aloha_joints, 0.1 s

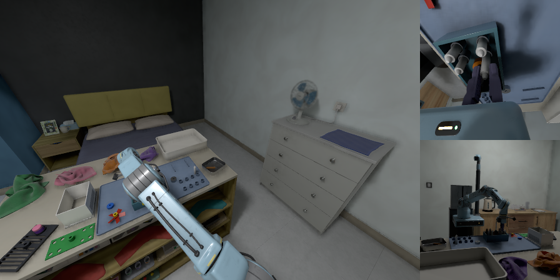R joints -26 63 -25 52 2 81 73, 720 194 100, 0 1 -100, 100 -2 0, 15. Torso joints 517. Base. Camera 17 138 729, 74 -44 -50, -51 -86 0
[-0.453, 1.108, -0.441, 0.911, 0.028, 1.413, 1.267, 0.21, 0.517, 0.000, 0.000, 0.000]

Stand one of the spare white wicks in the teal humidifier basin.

[-0.453, 1.121, -0.437, 0.919, 0.041, 1.388, 1.274, 0.14, 0.516, 0.000, 0.000, 0.000]
